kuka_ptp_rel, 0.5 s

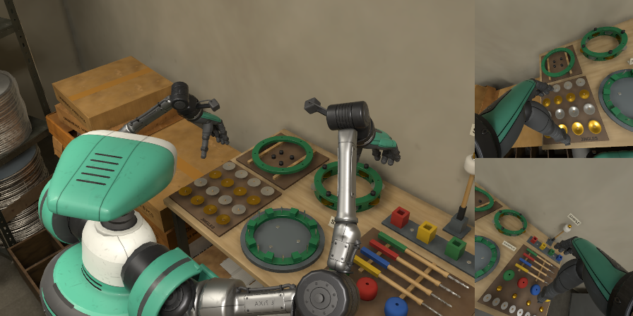R joints 132 59 -75 89 -94 98 -150, 536 -307 417, 0 0 -100, 100 0 0, 96, tips 15 -12 123, 21 106 124, 4 106 125, -13 107 122, -28 104 102. L joints 79 52 -38 112 66 -106 63, 521 213 232, -13 -22 -97, -95 -25 19, 96, tips 15 12 123, 21 -106 124, 4 -106 125, -13 -107 122, -28 -104 102. Torso joints 173. Base. Camera -223 -769 1107, 52 61 -60, 73 -68 -6

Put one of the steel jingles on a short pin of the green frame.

R: PTP_REL {A1 0.06, A2 -0.04, A3 0.02, A4 -0.05, A5 0.00, A6 0.05, A7 -0.01}
L: PTP_REL {A1 13.84, A2 -3.98, A3 -18.66, A4 1.46, A5 -3.58, A6 1.67, A7 8.30}
